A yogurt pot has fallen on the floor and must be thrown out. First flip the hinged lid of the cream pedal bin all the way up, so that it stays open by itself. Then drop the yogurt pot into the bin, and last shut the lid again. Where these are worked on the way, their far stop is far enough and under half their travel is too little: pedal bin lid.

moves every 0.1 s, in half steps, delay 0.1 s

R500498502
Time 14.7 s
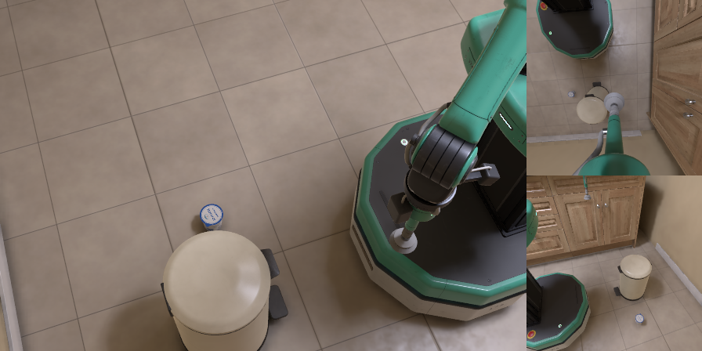C562 R556749352500600500533500406040e597643409

R494506510498498500500
R485518520498496502500
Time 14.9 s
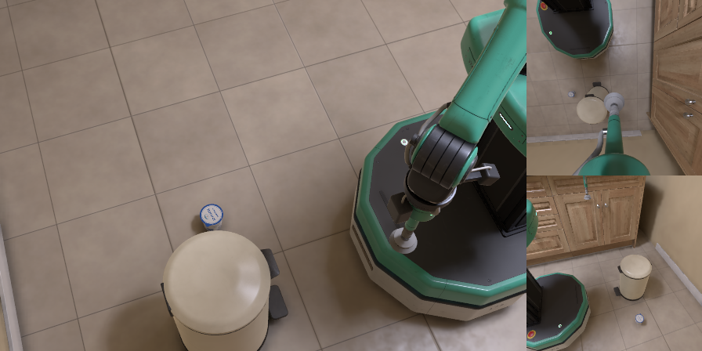C562 R555750352500600499534500406040e596643409

R473534533494494506500
R460546545490494508500
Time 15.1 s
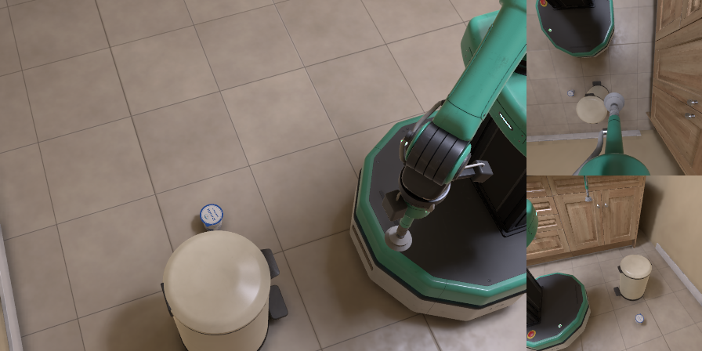C562 R552753355498600498536499407040e595643410

R454552552486492514500
R452556554483490521500
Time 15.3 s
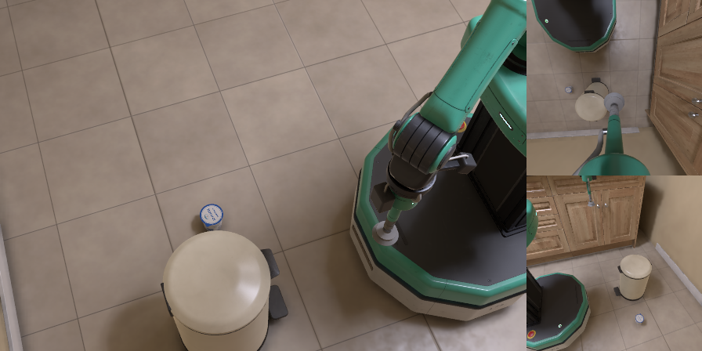C562 R547759361494600493538495408040e594643413

R454554552481492527500
R458550549479494529500
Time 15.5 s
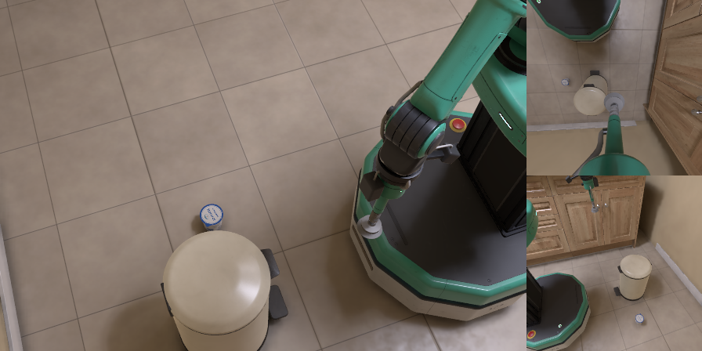C562 R542765366485598486542493409040e593643416

R464544543481494529500
R465540539483494531500
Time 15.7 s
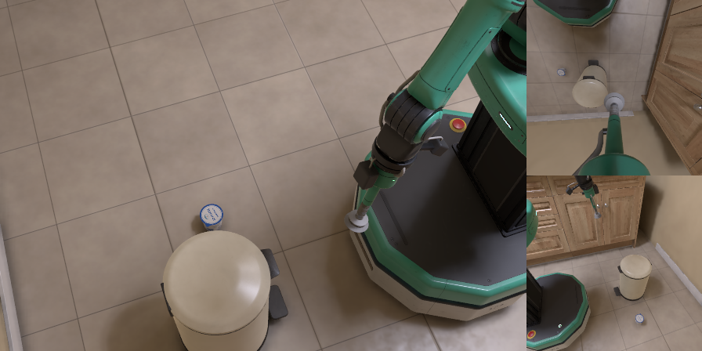C562 R538770371475594478545491411040e592643418

R467538537483496533500
R467536537483498533500
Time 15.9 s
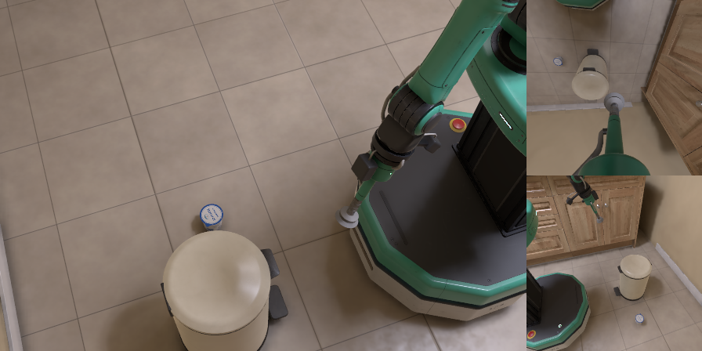C562 R535775374465589472547491412040e590645418

R463536541485498533500
R463538539487500536500
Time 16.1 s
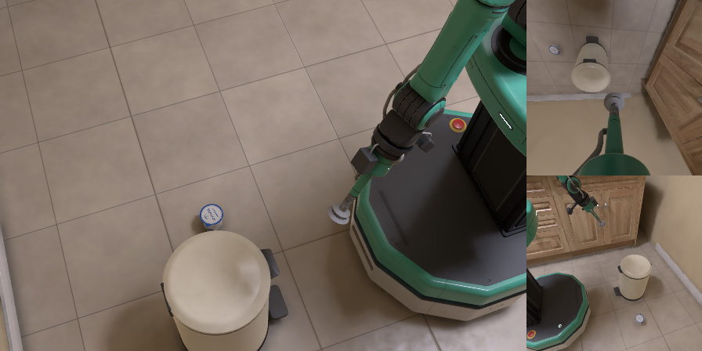C562 R532778377457585468549492413040e589646418

R467538539489502536500
R465536537489504536500
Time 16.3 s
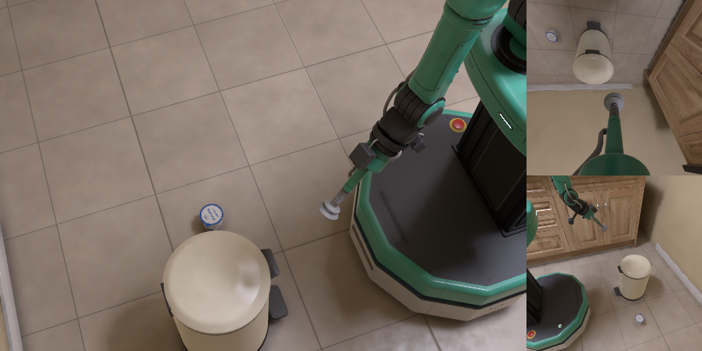C562 R528783383445575464550495413040e580654417

R465538539489506534500
R465540539489508532500
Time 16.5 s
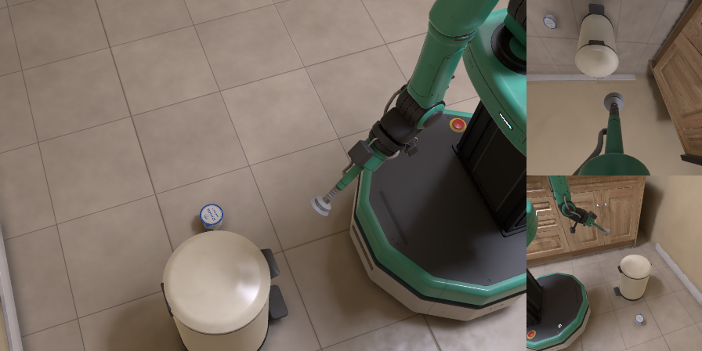C562 R524788387435566462548497413040e574663416

R467538537491510528500
R471534533491510522500
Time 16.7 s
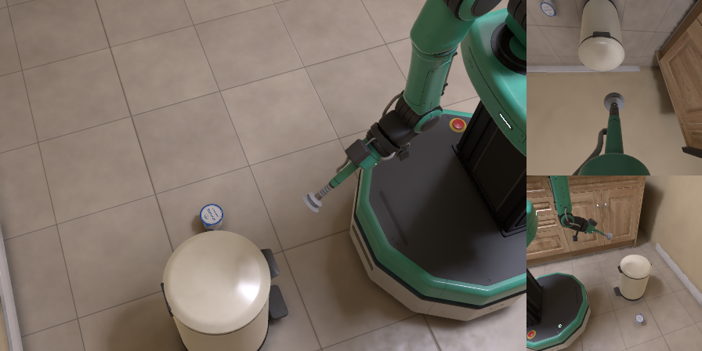C562 R520792391428558462546499411040e568673416

R475528529493510516500
R481520521496508512500
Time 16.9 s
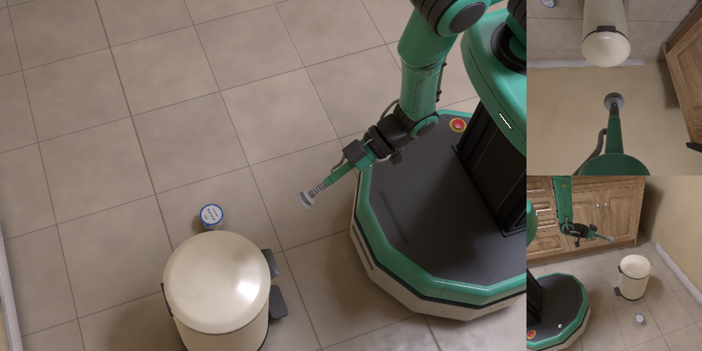C562 R517795394423553464543500409040e564680416

R490510512
R498504506
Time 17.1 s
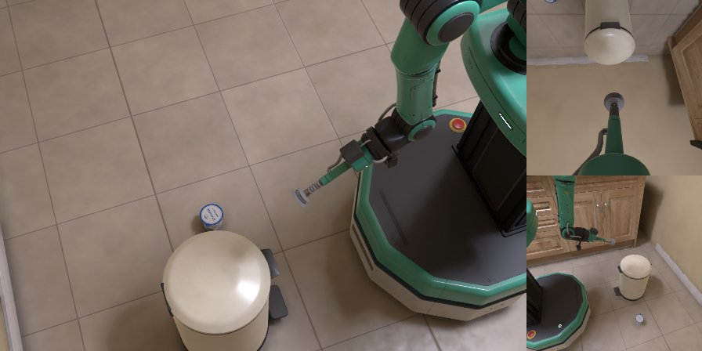C562 R516797395421550465541500409040e563683416

hold
hold
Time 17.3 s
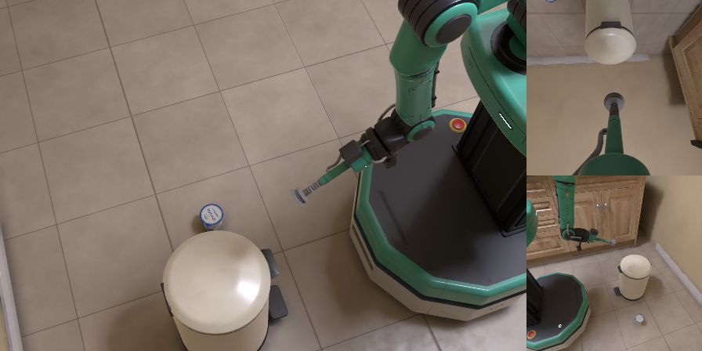C562 R516797395421550465541500409040e563684416

hold
hold
R500498502
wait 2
R502498502
R502500502
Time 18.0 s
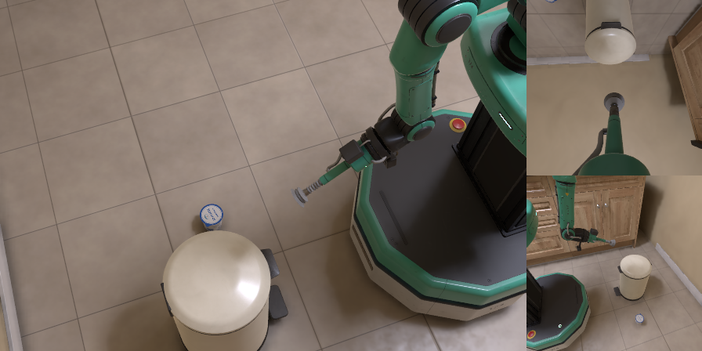C562 R516797396421550465541500409040e563683417

R500508502e504510502
R500518502e504520502
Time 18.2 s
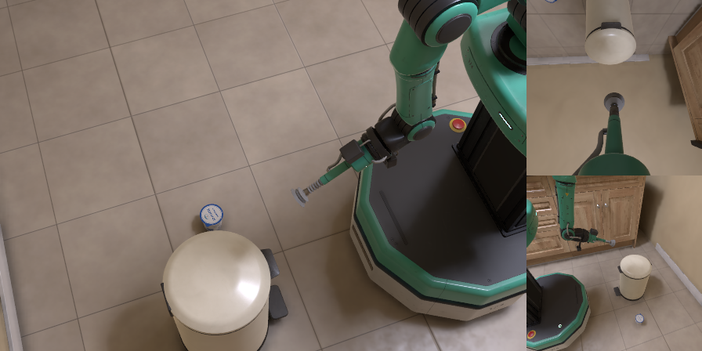C562 R516798396421550465541500409040e563684417

R500528502e504530502
R500536502e502538500
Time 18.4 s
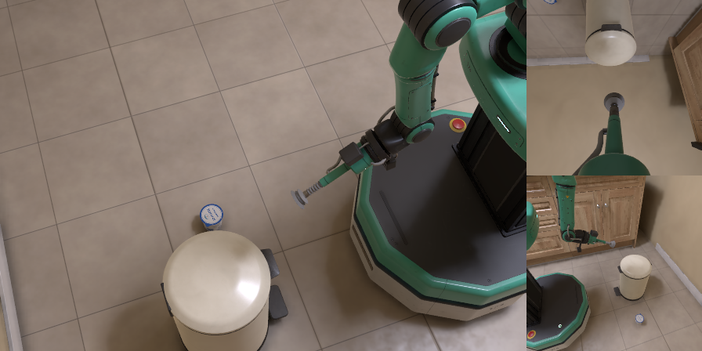C562 R516801396421550465541500409040e564687417

R500546502e502548502
R500552502e500554500
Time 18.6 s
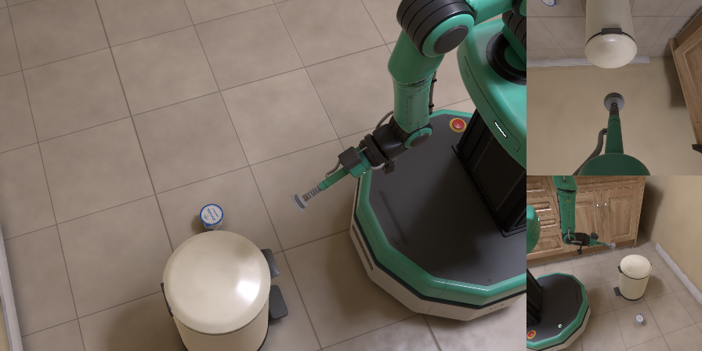C562 R516805396421550465541500409040e564690417

R500558502e496562498
R500554502e496558498
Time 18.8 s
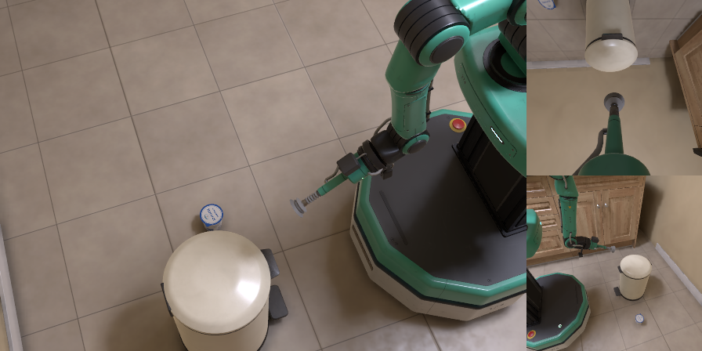C562 R516813396421550465541500409040e563699417

R500546500e500548500
R502542502e502544500
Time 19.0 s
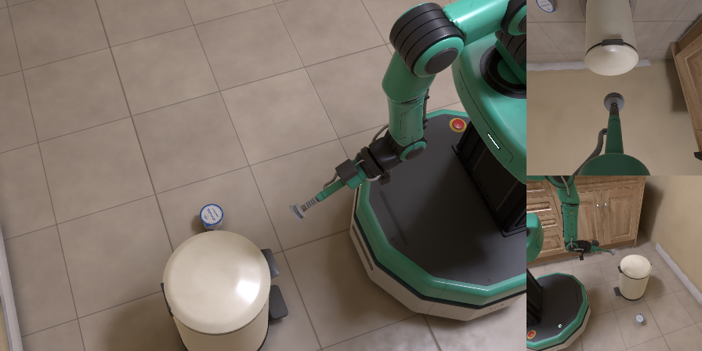C562 R516817396421550465541500409040e563702417

R502542502e500544500
R500542502e498546500
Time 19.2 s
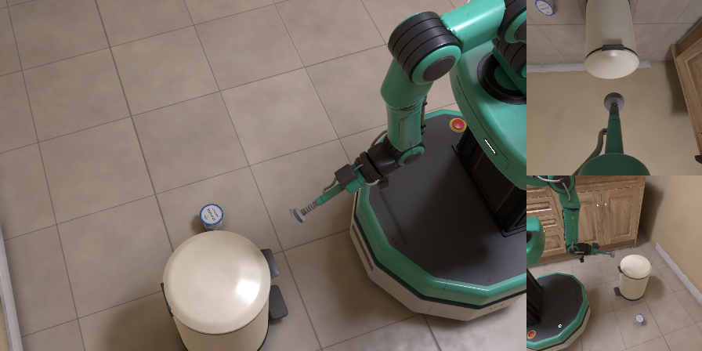C562 R516823396421550465541500409040e563709417

R500540500e500542500
R500538500e502540500
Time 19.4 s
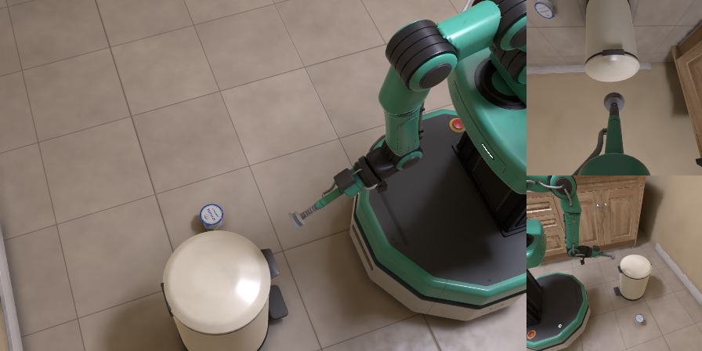C562 R516827396421550465541500409040e563714417

R500540502e500542500
R500538502e500540500
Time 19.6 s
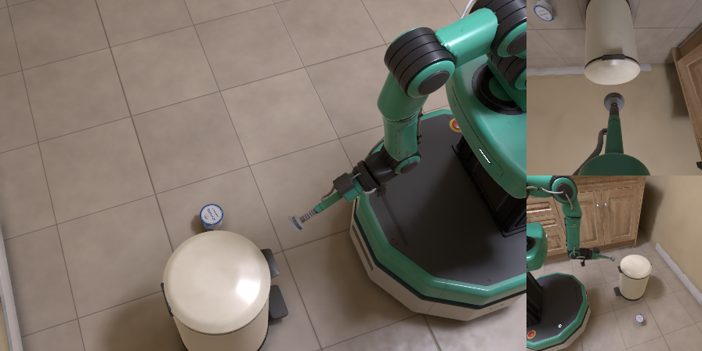C562 R516832396421550465541500409040e563718417

R500536502e500538500
R502534500e502536500
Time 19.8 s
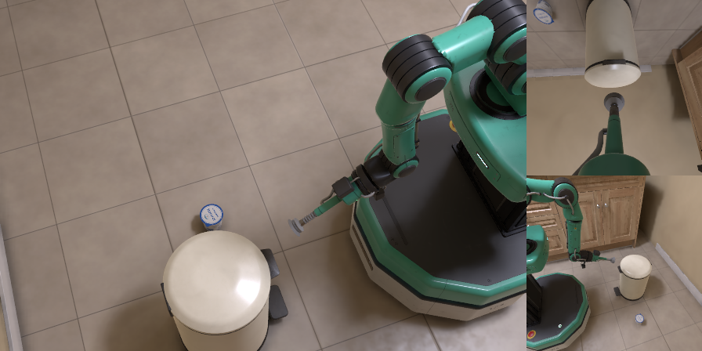C562 R516836396421550465541500409040e563722417

R500536500e500538500
R500534502e500538500
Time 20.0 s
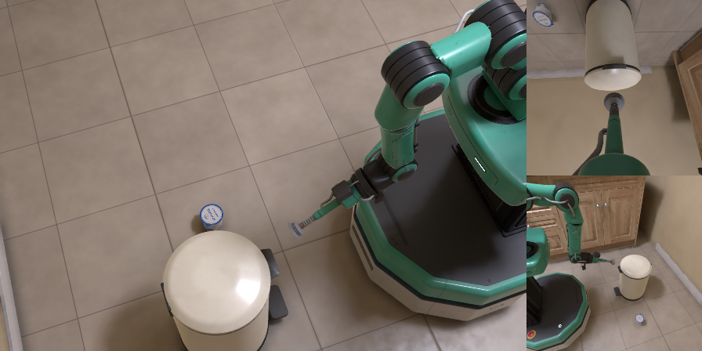C562 R516840396421550465541500409040e563726417

R500530502e500534502
R500532502e500534500
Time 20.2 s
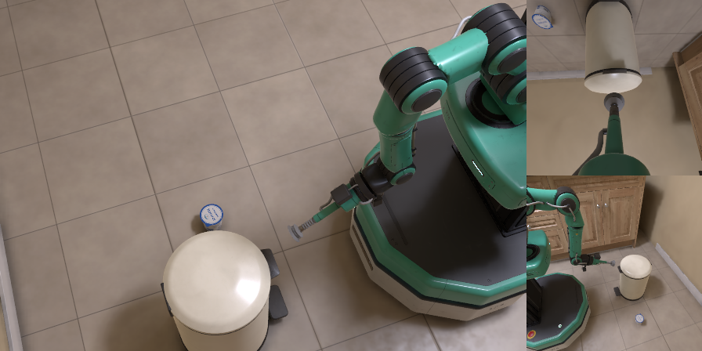C562 R516843396421550465541500409040e563728417

R500534500e500536500
R500532500e500536500
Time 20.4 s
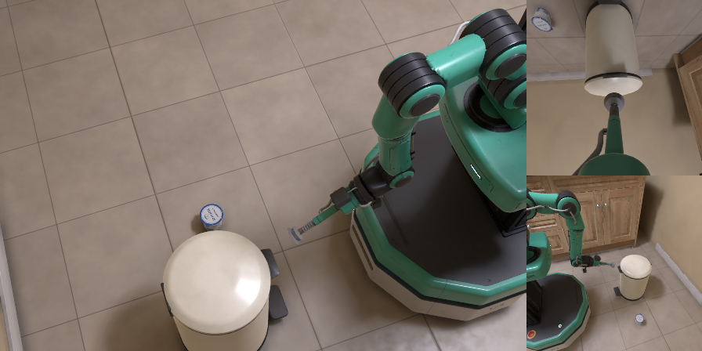C562 R516847396421550465541500409040e563734417

R500532500e500534500
R500530502e500532500
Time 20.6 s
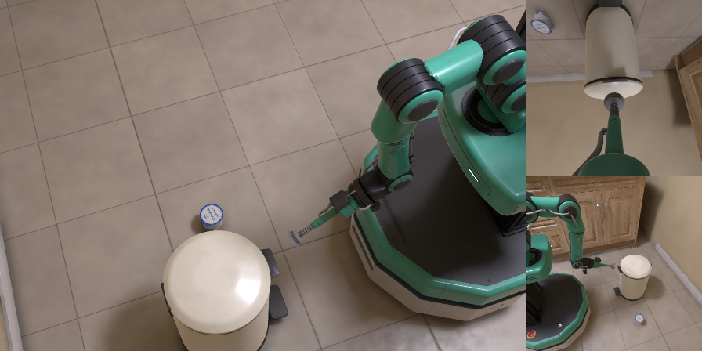C562 R516851396421550465541500409040e563737417

R502528502e502532502
R500524502e504528502
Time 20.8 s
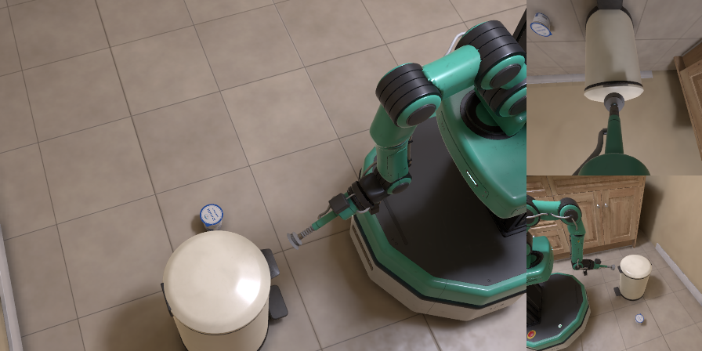C562 R516854396421550465541500409040e563741417

R500516500e504520502
R500506500e502510502
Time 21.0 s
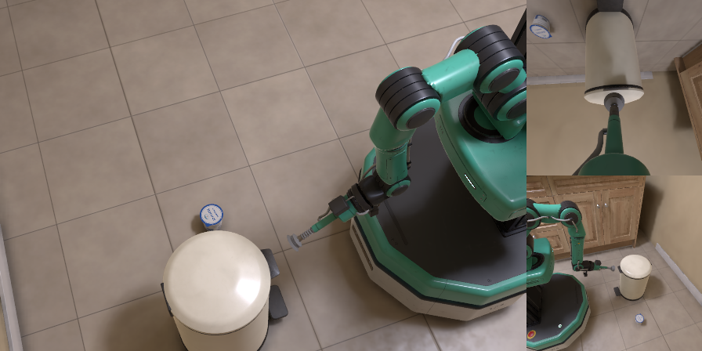C562 R516856396421550465541500409040e564743417

hold
hold
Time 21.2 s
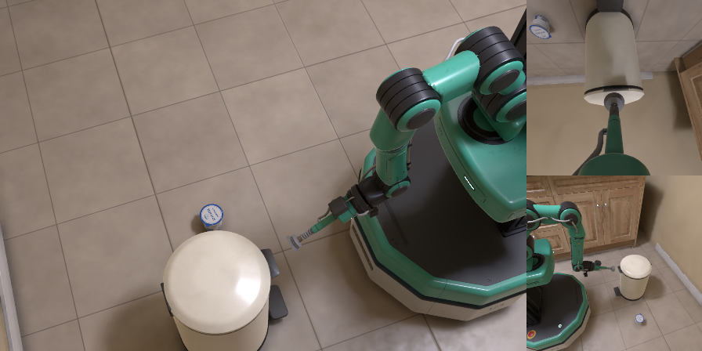C562 R516856396421550465541500409040e564743417

R500520500
R500542500
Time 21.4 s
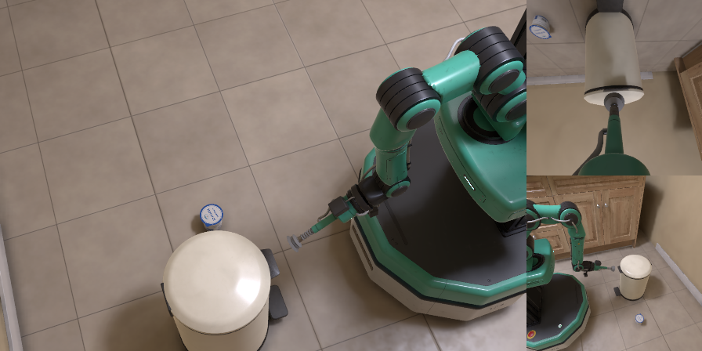C562 R516858396421550465541500409040e563744417

R496562498
R490570494
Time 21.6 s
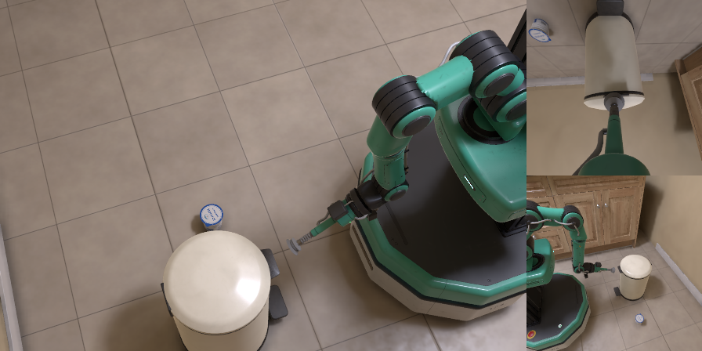C562 R516864395421550465541500409040e562751416

R478568487498500500500
R469556485
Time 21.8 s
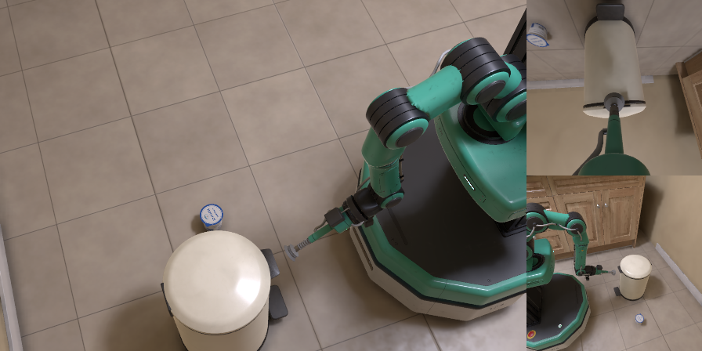C562 R514872394421550464541500409040e560759415

R465534483
R467512483
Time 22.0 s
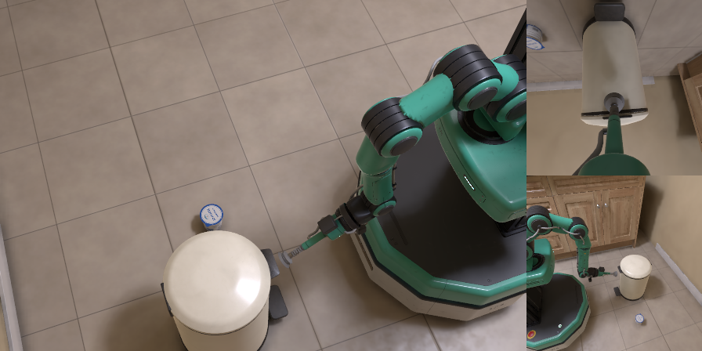C562 R510876392421550464541499409040e559763414

R472496487
R480490493
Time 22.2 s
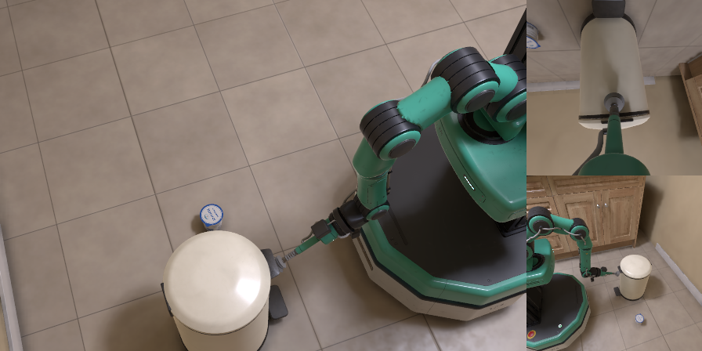C562 R506876390421550464541499409040e559763414

R490480496
R496470498
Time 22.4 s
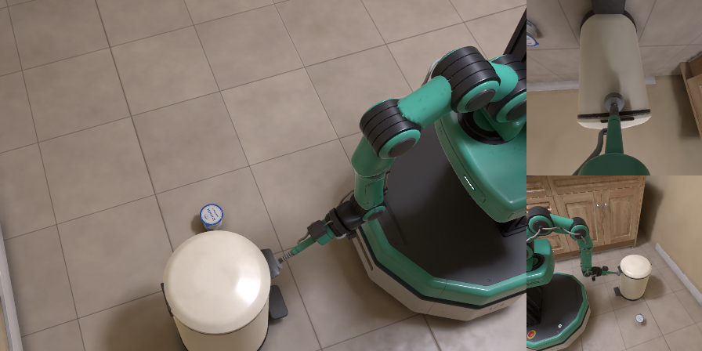C562 R505875390421550464541499409040e559761414

R494460498
R488452496
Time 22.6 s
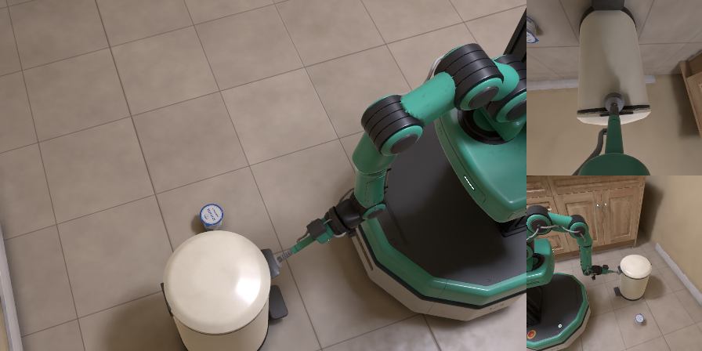C562 R505871390421550464541499409040e559757414

R476434491500500502500
R470422489498500504500
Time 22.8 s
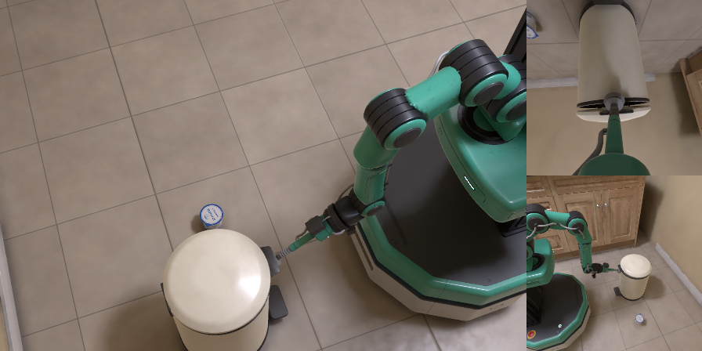C562 R503864389421550464541500409040e560751415

R460414487496500508500
R451408482496500510500
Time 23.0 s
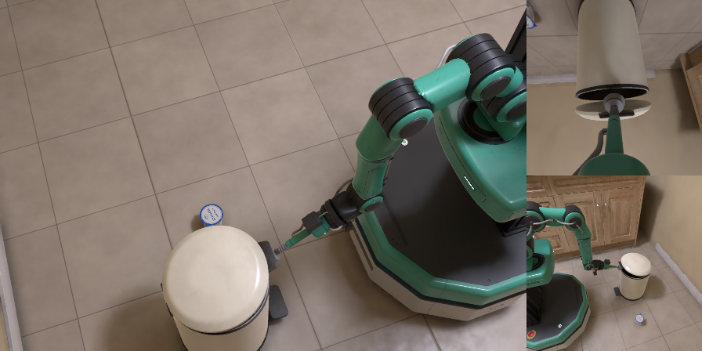C562 R499856388420548464541500409040e562744416

R443408480496500512500
R439412478496502512500
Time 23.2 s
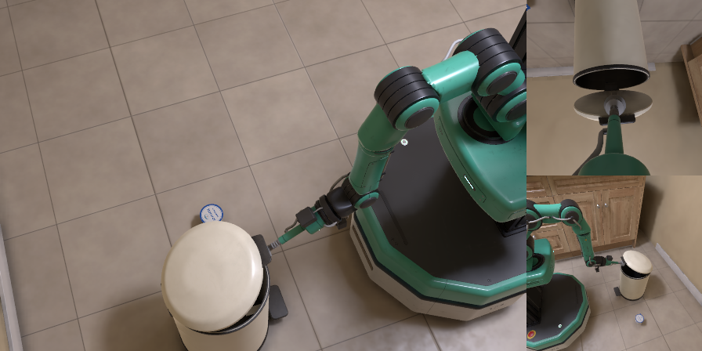C562 R494846386418544463541500409040e563738417

R433420476494502512500
R425426471494500512500
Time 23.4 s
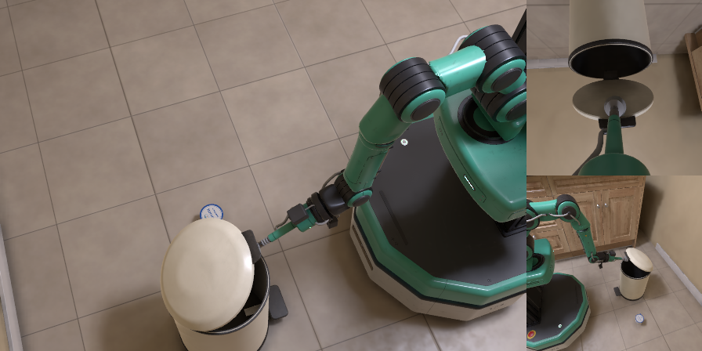C562 R487837383416539463540500408040e565734417

R421436471496500510500
R417440471496502510500
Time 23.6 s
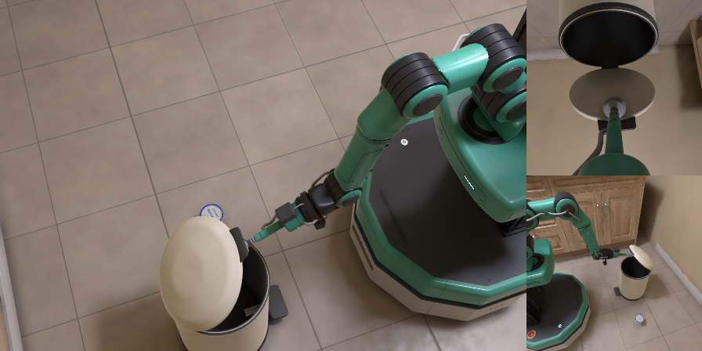C562 R479830380414535462540500408040e564732418

R413450469496502512500
R411458467496500512500
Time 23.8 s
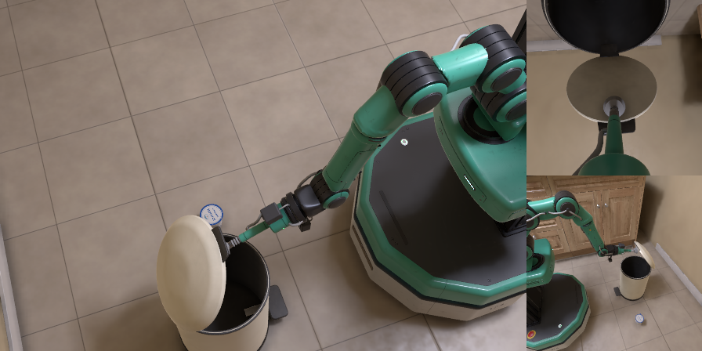C562 R470824377413531462540500408040e563733417

R407462467494500512500
R409470467494502510500
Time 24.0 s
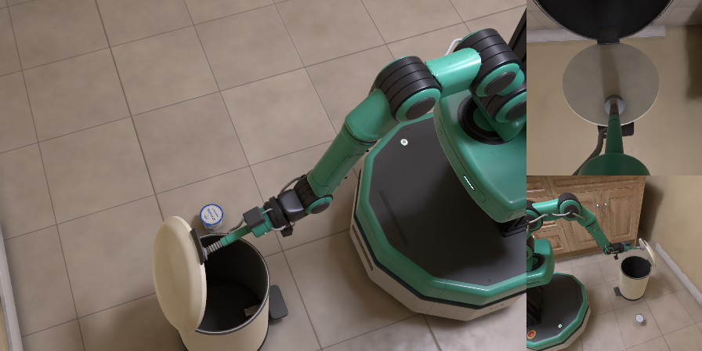C562 R462821374412527462540500408040e562734417

R421482469496502510500
R433488472496500510500
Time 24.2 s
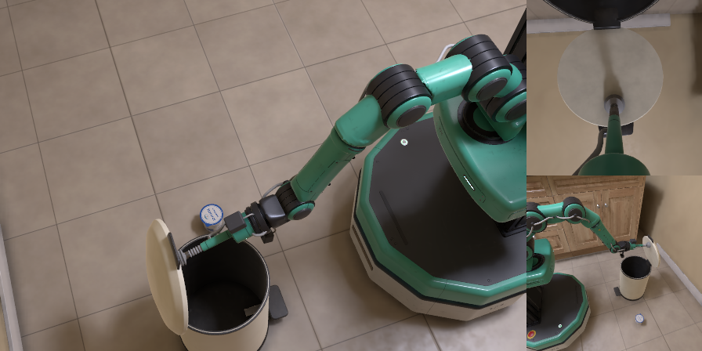C562 R450818369410522462539500408040e557741415

R449494476498500506500
R459494481498500504500
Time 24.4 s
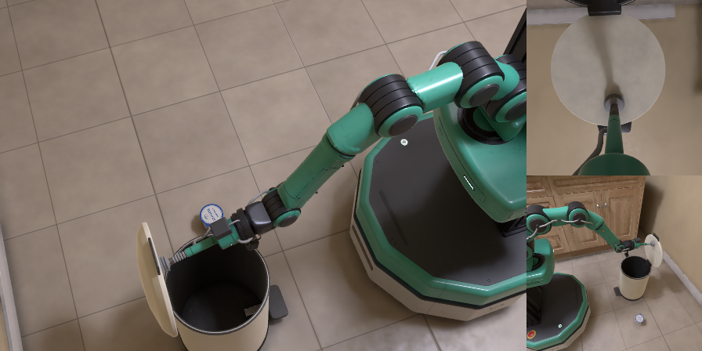C562 R444818367410519462539500408040e555745414

R473496485498500504500
R486498492
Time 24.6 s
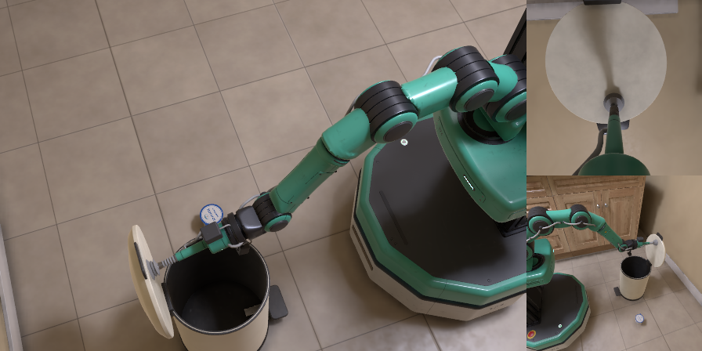C562 R441818365409518462539500408040e554748413

R494498496
R498496498
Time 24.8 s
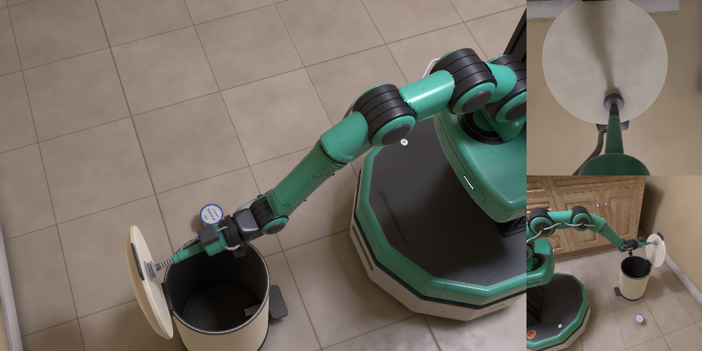C562 R440818364409518462539500408040e554749413

hold
hold
hold
